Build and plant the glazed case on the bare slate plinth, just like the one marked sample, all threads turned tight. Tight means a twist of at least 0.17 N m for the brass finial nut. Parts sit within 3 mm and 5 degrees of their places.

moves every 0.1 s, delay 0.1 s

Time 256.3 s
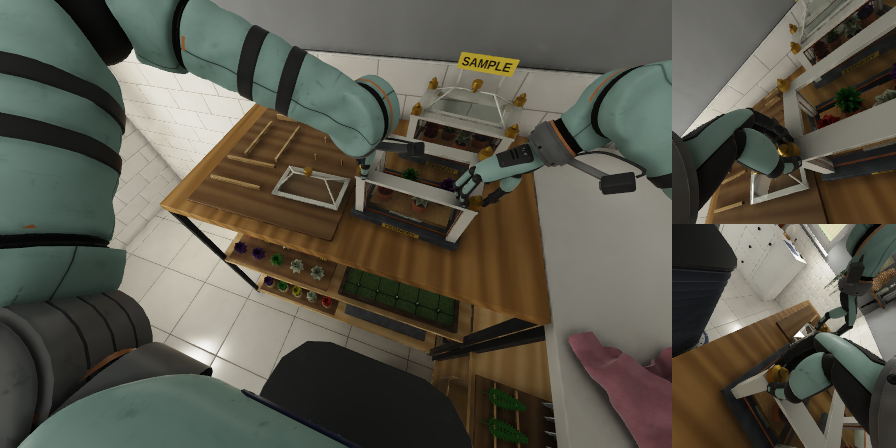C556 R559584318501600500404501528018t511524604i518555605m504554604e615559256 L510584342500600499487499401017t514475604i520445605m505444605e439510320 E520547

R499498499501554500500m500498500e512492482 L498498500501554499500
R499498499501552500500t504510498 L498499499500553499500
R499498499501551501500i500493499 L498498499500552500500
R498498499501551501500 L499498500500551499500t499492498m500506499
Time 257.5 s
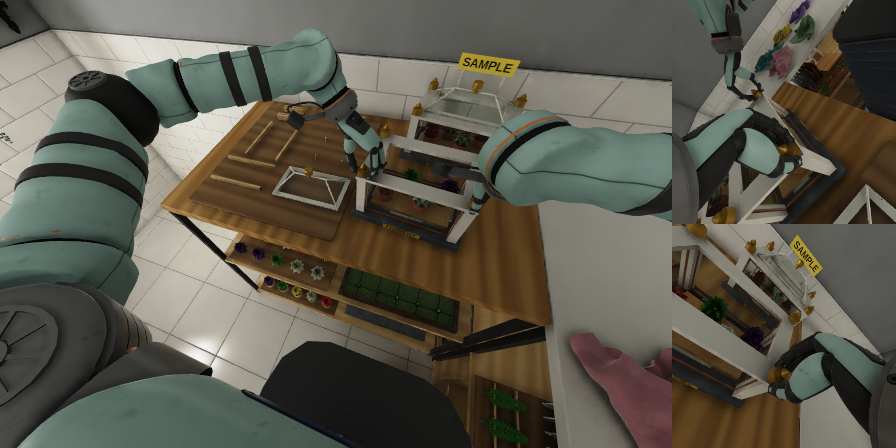C556 R559584318500600500554501584018t510524604i518556606m503554605e611537263 L509584342500600500409500541018t515475604i521445605m505444605e425537324 E520547

R500498499500446499500t501498500i500502500m500502500e522538468 L500498499500446500500t500502500i500498500m500498500
R500499500501448499500t500497500i500502500m500502500 L500499499500448499500t500502500i500498500m500498500
R500499500501449500500i500502500m500502500 L499499498500450499500i500498500
R501499500500449501500m500501500 L500498498500450500500i500499500m500499500
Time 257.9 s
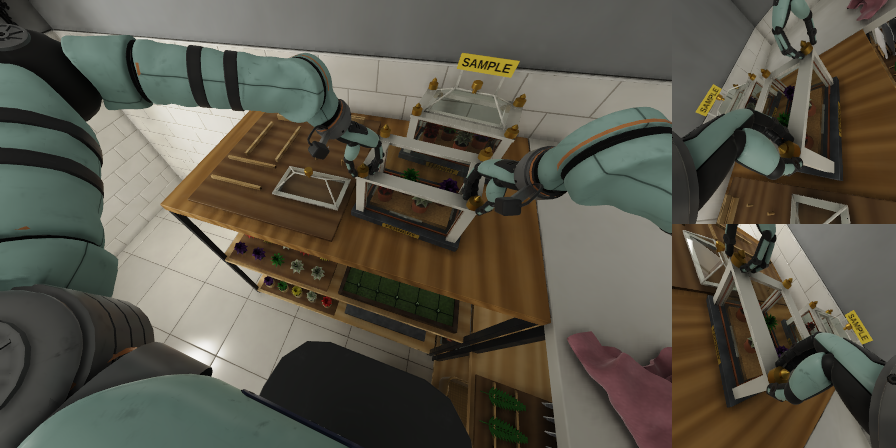C556 R559584318501600499477501597023t511521604i518558606m503557605e620552251 L509584342499600499407499463023t514478604i521443605m506442605e417524320 E520547

R501499500500449501500t500499500 L501498499501448500500
R500499500500448501500t501499500e491515510 L501498500501447500500
R500498500500447500500t502503500i499496500m500498500 L500498500501446500500t498498500i499502500m500503500
R499499500500446500500t502505500i499494500m500495500 L500498500502445500500t498495500i499505500m500505500
